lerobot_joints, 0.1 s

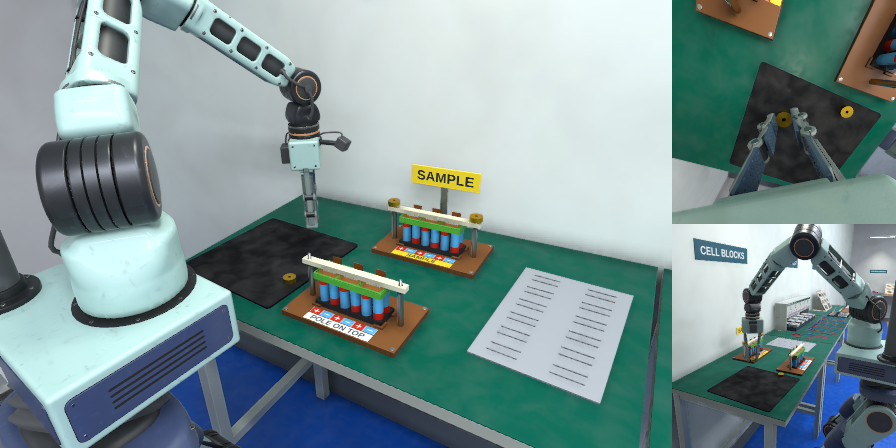R joints 125 -48 126 107 51 52 -153, 492 124 875, 1 1 -100, -78 -62 -1, 25. Torso joints 354. Base. Camera -180 -523 1300, 68 59 -44, 63 -78 -6
{"j1.pos": 125.1, "j2.pos": -48.3, "j3.pos": 126.1, "j4.pos": 107.3, "j5.pos": 50.8, "j6.pos": 51.5, "j7.pos": -153.0, "grip.pos": 18, "t1.pos": 354.3, "forward.pos": 0.0, "left.pos": 0.0, "turn_left.pos": 0.0}

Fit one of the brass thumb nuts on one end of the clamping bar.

{"j1.pos": 121.8, "j2.pos": -42.3, "j3.pos": 121.4, "j4.pos": 116.1, "j5.pos": 48.2, "j6.pos": 50.1, "j7.pos": -153.6, "grip.pos": 11, "t1.pos": 354.3, "forward.pos": 0.0, "left.pos": 0.2, "turn_left.pos": 0.0}
